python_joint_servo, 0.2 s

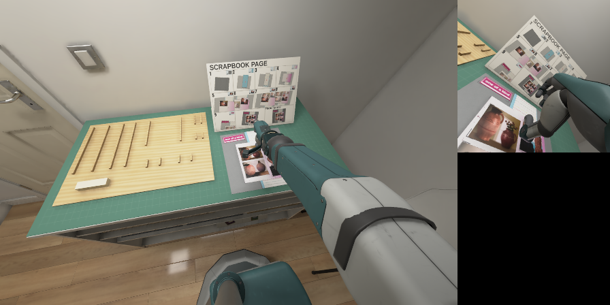R joints -80 19 107 -2 0, 158 620 90, 6 32 -95, 17 93 32, 28, tips 16 17 107, 16 77 107, 6 44 74. Torso joints 485. Base. Head 77 55. Camera -44 243 576, 13 56 -82, 98 -22 0
arm.servo_j([-1.391, 0.326, 1.869, -0.026, 0.004])
arm.gripper.move(0.028)
arm.move_thumb(0.016, 0.017, 0.107)
arm.move_index(0.016, 0.077, 0.107)
arm.move_middle(0.006, 0.044, 0.074)
torso.move(0.485)
base.move(0.000, 0.000, 0.000)
head.move(1.349, 0.959)

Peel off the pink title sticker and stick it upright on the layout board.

arm.servo_j([-1.320, 0.226, 2.028, -0.198, 0.003])
arm.move_index(0.016, 0.077, 0.108)
arm.move_middle(0.007, 0.043, 0.074)
